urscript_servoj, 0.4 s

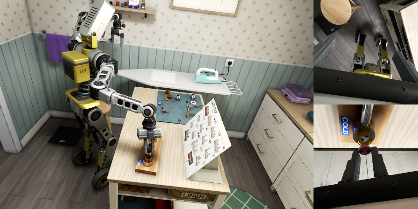R joints 92 141 -96 77 -109 75 -119, -102 -754 118, -19 -30 -93, 85 -53 0, 22. L joints 133 37 -102 101 126 -98 63, 378 143 358, 0 0 -100, 0 -100 0, 110. Torso joints 445. Base. Camera -656 -1219 852, 65 54 -53, 68 -72 11
servoj([1.6100, 2.4664, -1.6737, 1.3463, -1.9041, 1.3012, -2.0775]) # right
rq_move(204) # right
servoj([2.3250, 0.6526, -1.7864, 1.7691, 2.1995, -1.7087, 1.0956]) # left
rq_move(0) # left
set_torso([0.445])
set_base([0.000, 0.000, 0.0000])

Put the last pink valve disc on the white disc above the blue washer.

servoj([1.6430, 2.4490, -1.7348, 1.3027, -1.9132, 1.2486, -2.0934]) # right
rq_move(213) # right
